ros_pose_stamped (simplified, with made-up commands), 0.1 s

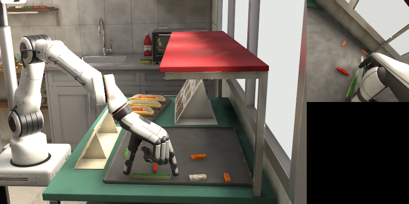R 623 -379 32, 0 -9 -100, 100 -4 0, 91, tips 21 -10 177, 21 143 178, 9 62 105, -14 57 94, -30 55 85. Base. Camera 720 -1406 540, -8 96 -27, 100 8 -2
pose: {position: {x: 0.6226, y: -0.3795, z: 0.0317}, orientation: {x: 0.719, y: 0.694, z: -0.032, w: 0.030}}
gripper: {position: 0.0914}
thumb: {thumb_x: 0.0212, thumb_y: -0.0104, thumb_z: 0.1768}
index: {index_x: 0.0214, index_y: 0.1429, index_z: 0.1778}
middle: {middle_x: 0.0088, middle_y: 0.0617, middle_z: 0.1054}
ring: {ring_x: -0.0141, ring_y: 0.0570, ring_z: 0.0938}
little: {little_x: -0.0304, little_y: 0.0554, little_z: 0.0848}
base: {forward: 0.0000, left: 0.0000, turn_left: 0.000}

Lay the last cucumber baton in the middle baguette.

pose: {position: {x: 0.6225, y: -0.3790, z: 0.0249}, orientation: {x: 0.719, y: 0.694, z: -0.032, w: 0.031}}
thumb: {thumb_x: 0.0212, thumb_y: -0.0105, thumb_z: 0.1770}
index: {index_x: 0.0214, index_y: 0.1430, index_z: 0.1784}
middle: {middle_x: 0.0088, middle_y: 0.0619, middle_z: 0.1057}
ring: {ring_x: -0.0141, ring_y: 0.0570, ring_z: 0.0939}
little: {little_x: -0.0301, little_y: 0.0554, little_z: 0.0843}
base: {forward: 0.0000, left: -0.0001, turn_left: 0.000}
